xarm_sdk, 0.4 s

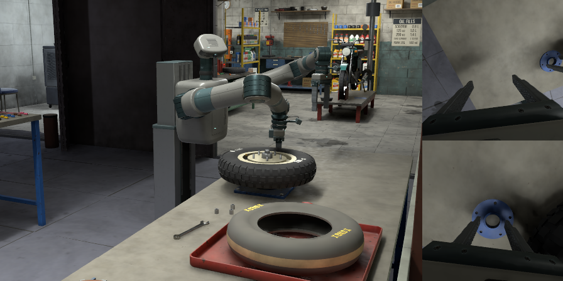R 449 -87 796, 0 1 -100, 28 -96 -1, 70. L 554 259 1014, 0 -1 -100, -24 -97 1, 114. Base. Camera 1076 -2226 1354, -40 89 -20, 91 41 0
right.set_servo_cartesian([449.3, -86.8, 795.9, -179.6, 0.1, 16.0])
right.set_gripper_position(467)
left.set_servo_cartesian([553.8, 259.4, 1014.4, 179.5, 0.0, -14.2])
left.set_gripper_position(756)
base.move(0.0, 0.0, 0.0)

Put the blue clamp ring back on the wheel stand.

right.set_servo_cartesian([448.9, -87.3, 782.5, -179.7, 0.0, 16.0])
left.set_servo_cartesian([553.5, 259.5, 1014.4, 179.5, 0.0, -14.2])
base.move(0.0, -0.1, 0.0)
